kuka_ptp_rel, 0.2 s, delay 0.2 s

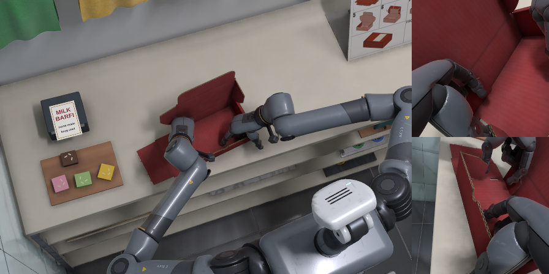R joints 60 61 -81 121 68 -42 27, 455 -35 20, -25 3 -97, 59 80 -13, 71, tips 17 -13 122, 29 105 123, 6 44 75, -13 40 67. L joints 25 56 -48 121 29 -56 40, 539 119 39, 7 -3 -100, -89 45 -8, 28, tips 17 -15 123, 26 -77 124, 6 -44 67, -13 -41 59. Torso joints 670. Base. Camera -21 435 1779, 29 -20 -94, -42 -91 6

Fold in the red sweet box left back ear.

R: GRIP(56.6)
L: GRIP(35.4)
L: SET_thumb({thumb_x 0.2, thumb_y 1.0, thumb_z 0.4})
L: SET_middle({middle_x 0.0, middle_y 0.0, middle_z 1.5})
L: SET_ring({ring_x 0.0, ring_y 0.6, ring_z 1.0})
